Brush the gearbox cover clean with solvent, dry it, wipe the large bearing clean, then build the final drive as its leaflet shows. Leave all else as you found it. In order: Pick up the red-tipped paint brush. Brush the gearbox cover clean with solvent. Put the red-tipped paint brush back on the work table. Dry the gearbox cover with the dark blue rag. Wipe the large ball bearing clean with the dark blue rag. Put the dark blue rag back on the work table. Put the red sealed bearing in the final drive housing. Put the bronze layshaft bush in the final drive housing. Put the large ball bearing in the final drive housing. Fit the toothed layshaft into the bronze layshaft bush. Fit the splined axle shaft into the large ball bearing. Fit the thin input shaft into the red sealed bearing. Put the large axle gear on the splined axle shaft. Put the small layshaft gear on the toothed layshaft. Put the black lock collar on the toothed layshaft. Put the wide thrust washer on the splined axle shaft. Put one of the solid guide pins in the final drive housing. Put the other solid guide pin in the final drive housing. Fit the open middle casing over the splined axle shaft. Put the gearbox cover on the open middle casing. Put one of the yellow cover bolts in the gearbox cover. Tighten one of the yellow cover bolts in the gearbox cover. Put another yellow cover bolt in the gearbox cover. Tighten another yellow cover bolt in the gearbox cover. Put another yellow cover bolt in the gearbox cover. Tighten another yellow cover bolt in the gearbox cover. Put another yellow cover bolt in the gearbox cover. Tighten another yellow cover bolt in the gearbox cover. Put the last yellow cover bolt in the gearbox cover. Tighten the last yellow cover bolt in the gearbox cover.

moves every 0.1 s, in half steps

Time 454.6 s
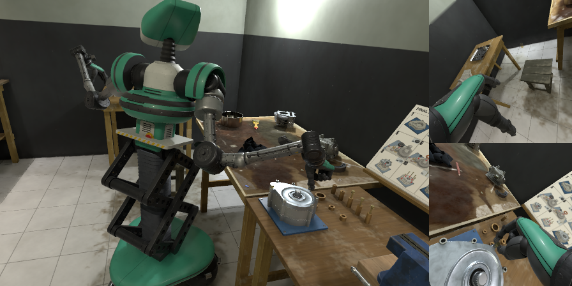C523 R588616452503600504570495571000t507541624i524554625m507544574r490541566l478540560e500598458 L327586668501600500449500414096t515512623i521394624m504394625r487393622l472396602e349592600

Ri497495498
Rt507503499
Ri497495498
Rt508504498
Rt508505498i497494497
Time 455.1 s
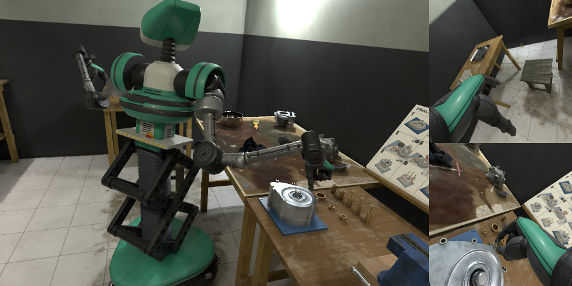C523 R588616452503600504570495571000t509539624i521556625m507544574r490541566l478540560e500598458 L327586668501600500449500414096t515512623i521394624m504394625r487393622l472396602e349592600

Rt508506498i497493497
Rt507507498
hold
Rt504498500i499502500
Rt503495500i499505500
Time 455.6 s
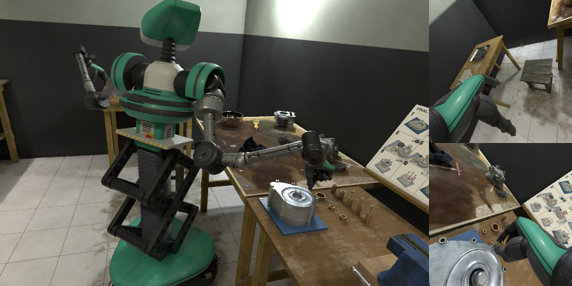C523 R588616452503600504570495571000t514537624i516558625m507544574r490541566l478540560e500598458 L327586668501600500449500414096t515512623i521394624m504394625r487393622l472396602e349592600

Rt502494500
Rt497497500i503503500
Rt491500500i507499500
Rt489504500i510496500
Rt490506500i508495500
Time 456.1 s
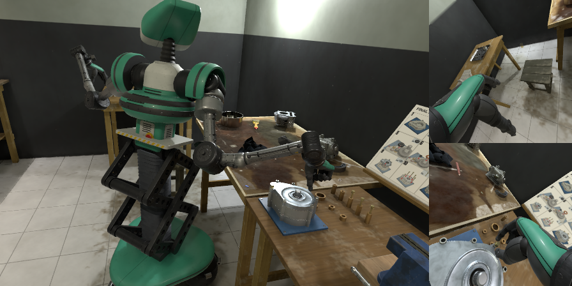C523 R588616452503600504570495571004t508533624i523561625m507544574r490541566l478540560e499598458 L327586668501600500449500414096t515512623i521394624m504394625r487393622l472396602e349592600

Rt497507499i503494499
Rt504508499i498492498
Rt508509499i495491498
Rt508505500i496494499
hold
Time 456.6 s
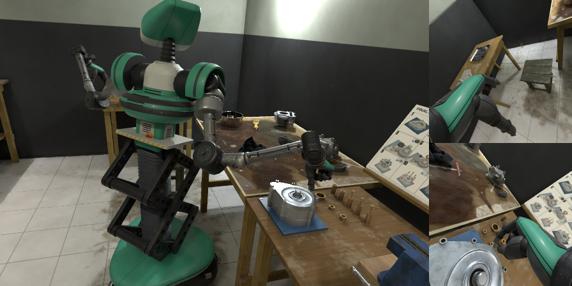C523 R588616452503600504570495571000t508541624i524555625m507544574r490541566l478540560e500598458 L327586668501600500449500414096t515512623i521394624m504394625r487393622l472396602e349592600

Rt506503499i497495498
Rt507503498
Rt507504498i496495497
Rt508505498
Rt508506498i497494497
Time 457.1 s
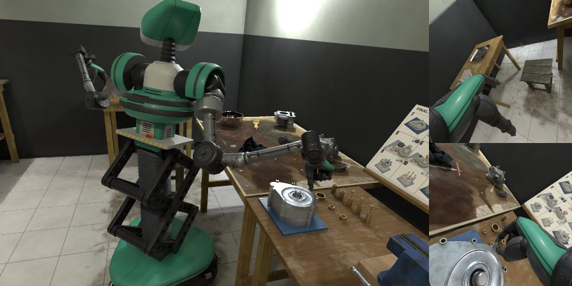C523 R588616452503600504570495571000t510539624i519557625m507544574r490541566l478540560e500598458 L327586668501600500449500414096t515512623i521394624m504394625r487393622l472396602e349592600

hold
Rt507507498i499492498
Rt504498500i499500500
Rt503495500i499503500
Rt502494500i499505500
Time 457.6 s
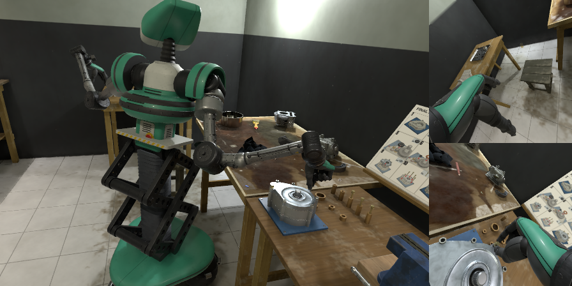C523 R588616452503600504570495571001t515535624i516559625m507544574r490541566l478540560e500598458 L327586668501600500449500414096t515512623i521394624m504394625r487393622l472396602e349592600

Rt499496500i501503500
R500500500t493499500i505501500
Rt490503500i509497500
Rt490506500i510495500
Rt495507499i506494499
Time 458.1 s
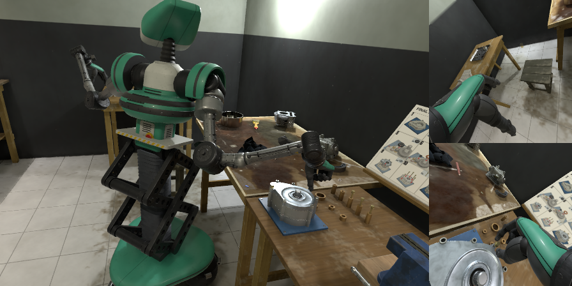C523 R588616452503600504570495571002t506534624i525560626m507544574r490541566l478540560e499598458 L327586668501600500449500414096t515512623i521394624m504394625r487393622l472396602e349592600

Rt501507499i500493498
Rt506508499i495492498
Rt507508499i495492498
Rt506504500i496495499
hold
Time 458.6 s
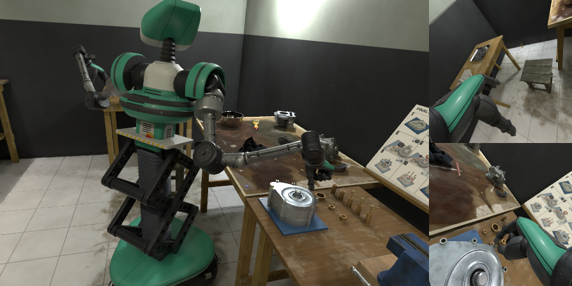C523 R588616452503600504570495571000t508541624i523555625m507544574r490541566l478540560e499598458 L327586668501600500449500414096t515512623i521394624m504394625r487393622l472396602e349592600

Rt506503499i497495498
Rt507504498
Rt508504498i497495497
Rt508505498i496494497
Rt508506498
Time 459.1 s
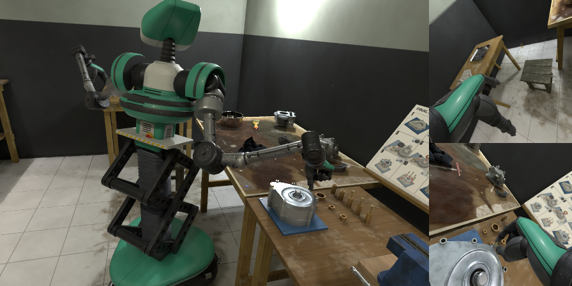C523 R588616452503600504570495571000t510539623i519557625m507544574r490541566l478540560e499598458 L327586668501600500449500414096t515512623i521394624m504394625r487393622l472396602e349592600

hold
Rt507507498
Rt503497500i499502500
Rt502494500i499505500
hold
